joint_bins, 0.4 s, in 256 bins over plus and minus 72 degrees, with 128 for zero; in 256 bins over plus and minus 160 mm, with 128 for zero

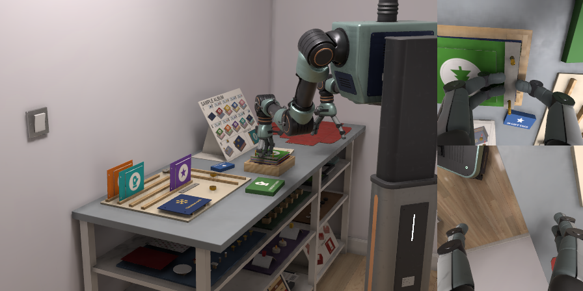R joints 44 -14 51 -15 -98 -16, 614 -122 124, -3 -8 -100, 91 41 -6, 126, tips 0 -81 142, 12 80 143, -12 80 143. L joints 25 -4 72 -3 -98 -45, 554 208 66, 0 0 -100, -69 72 0, 14, tips 0 16 130, 12 -15 130, -12 -15 131. Torso joints 816. Base. Camera -1553 1098 741, 92 -30 -26, -31 -95 0

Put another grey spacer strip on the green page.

128 128 129 128 127 128 255 128 128 128 128 128 128 128 128 128 128 128 132 128 123 128 48 128 133 129 128 123 128 128 122 129 128 128 128 128
